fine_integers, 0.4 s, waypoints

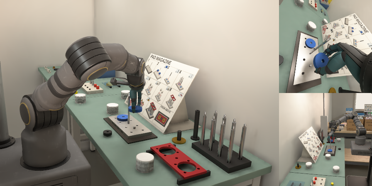R 431 123 962, 0 0 -100, 62 79 0, 48, tips 13 6 104, 20 66 105, 5 67 105. Base. Camera -48 -817 1340, 45 85 -29, 89 -46 3
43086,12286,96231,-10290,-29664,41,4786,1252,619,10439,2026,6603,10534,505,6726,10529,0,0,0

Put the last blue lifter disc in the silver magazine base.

43004,12358,90604,-10166,-29720,54,3327,1228,1808,10439,1952,6174,10471,511,6105,10377,6,-12,2
